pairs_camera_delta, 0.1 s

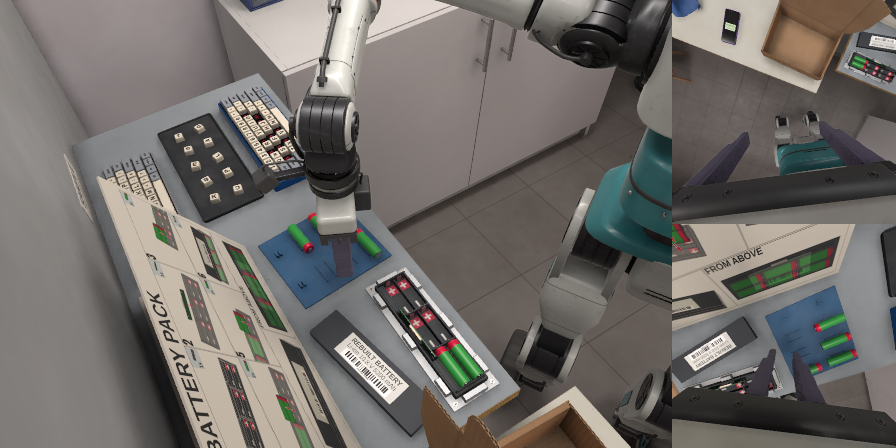R 12 52 817, 9 64 77, -4 -77 64, 31. L 500 18 444, 8 63 77, -85 -36 38, 128. Base. Camera 719, -8 -63 -77

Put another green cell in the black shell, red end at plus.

R: position x=-32 y=-23 z=+22 rotation rx=+2.4 ry=+15.3 rz=+19.0 | L: position x=+0 y=+0 z=+0 rotation rx=-0.1 ry=+0.0 rz=+0.0 | base forward=+0 left=+0 turn_left=+0.0
